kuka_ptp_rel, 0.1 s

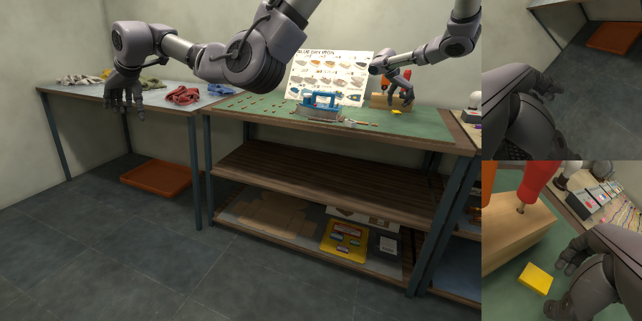R joints -5 44 72 19 -97 132, 246 -678 847, 0 1 -100, -79 -61 0, 43, tips 15 18 124, 23 76 125, 5 76 125, -11 40 66, -27 38 59. L joints 21 21 80 23 -65 -4, 592 425 930, 0 0 -100, -100 0 0, 96, tips 15 12 123, 26 -105 124, 5 -106 125, -16 -106 122, -40 -102 103. Torso joints 556. Base. Camera -173 708 1141, 66 -61 -43, -68 -74 1

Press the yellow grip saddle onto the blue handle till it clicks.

R: PTP_REL {A1 1.96, A2 -0.76, A3 -3.88, A4 -1.35, A5 2.07, A6 -1.53}
L: PTP_REL {A1 -0.08, A2 0.04, A3 0.07, A4 0.03, A5 -0.01, A6 0.02}
